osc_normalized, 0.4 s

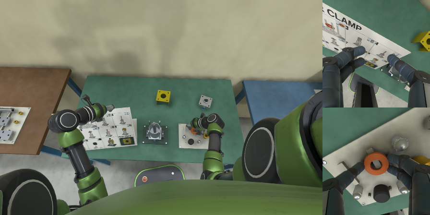R 363 -290 29, 0 0 -100, -56 -83 0, 39, tips 0 -29 146, 12 28 147, -12 26 147. L 442 203 341, 40 -2 -92, 29 -95 14, 39, tips 0 29 146, 12 -27 146, -12 -28 146. Base. Camera 94 -12 1001, 44 -8 -89, -19 -98 0

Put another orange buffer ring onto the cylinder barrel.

[0.018, 0.116, 0.414, -0.003, -0.012, 0.042, 0.63, 0.000, 0.023, -0.007, 0.000, -0.021, -0.004, 0.000, -0.014, 0.000, 0.003, -0.002, 0.002, 0.000, 0.000, 0.000, 0.37, 0.000, 0.000, 0.000, 0.000, 0.000, 0.000, 0.000, 0.000, 0.000, 0.000, 0.000, 0.000]
